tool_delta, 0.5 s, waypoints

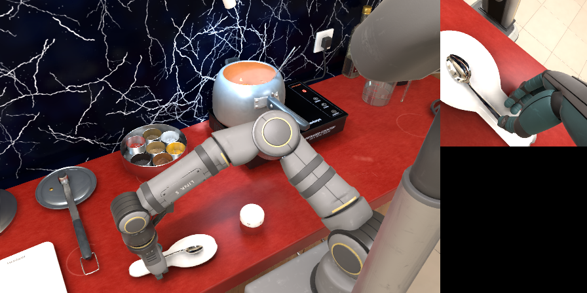R -148 771 499, -14 80 58, 37 58 -72, 13, tips 13 27 104, 18 53 105, 4 53 105. Camera 810, 0 65 76, 100 0 0

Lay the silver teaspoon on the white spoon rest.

R500500500500500500513t500494500i500506500m499506500
